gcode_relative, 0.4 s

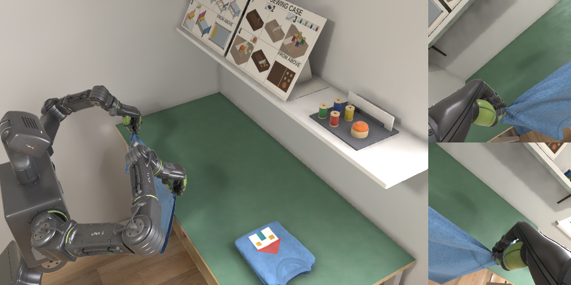R 450 -124 221, 2 1 -100, 100 3 2, 0, tips 16 36 125, 22 48 125, 7 48 125, -12 47 122, -27 49 109. L 435 291 221, 1 0 -100, -100 -3 -1, 0, tips 15 -39 124, 21 -53 126, 4 -51 126, -12 -47 121, -27 -49 109. Base. Camera 127 -1229 1239, 32 74 -59, 90 -44 -6

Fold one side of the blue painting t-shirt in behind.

T1 G91 G1 X3.8 Y0.0 Z-1.7 A0.0 B0.2 C0.0 S0.0
T2 G91 G1 X3.8 Y0.0 Z-1.6 A0.0 B0.2 C0.0 S0.5
M100 (base) 94.8 0.0 0.0
